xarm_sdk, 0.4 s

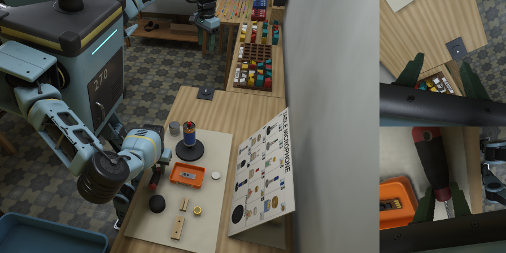R 300 -142 37, 0 -2 -100, -100 -2 0, 26. L 396 308 369, 1 0 -100, -78 63 -1, 60. Base. Camera 582 -687 889, -18 68 -71, 97 24 -2
right.set_servo_cartesian([300.4, -141.9, 36.7, -180.0, -1.2, -88.9])
right.set_gripper_position(204)
left.set_servo_cartesian([396.1, 307.6, 368.9, -179.4, 0.3, -129.1])
left.set_gripper_position(467)
base.move(0.0, 0.0, 0.0)

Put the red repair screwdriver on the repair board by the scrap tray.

right.set_servo_cartesian([299.6, -142.3, 23.0, -179.9, -1.1, -88.8])
right.set_gripper_position(0)
left.set_servo_cartesian([395.8, 307.8, 368.8, -179.4, 0.3, -129.1])
base.move(-0.1, -0.1, 0.0)
